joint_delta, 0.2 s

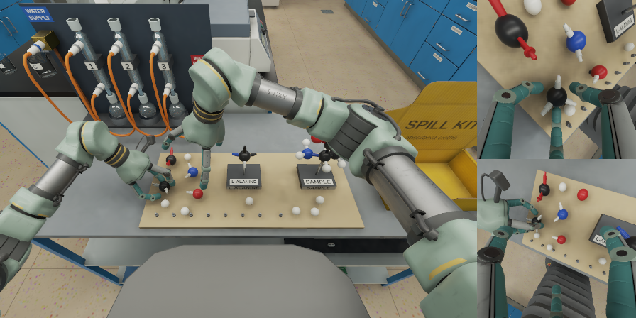R joints 76 6 -71 94 -142 111 -31, 473 107 946, 6 29 -96, -20 -94 -29, 142, tips 0 -82 147, 71 41 147, -71 41 147. L joints 34 42 -30 95 -138 110 -95, 478 232 802, 0 -50 -87, 0 -87 50, 49, tips 0 32 147, 28 -16 147, -28 -16 147. Torso joints 351. Base. Head 0 50. Camera 103 2 1381, 64 0 -77, 0 -100 0

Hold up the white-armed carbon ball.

Rt500500500i500500500 L500500500500500499500498t500498500i498501500m502501500 B500500500
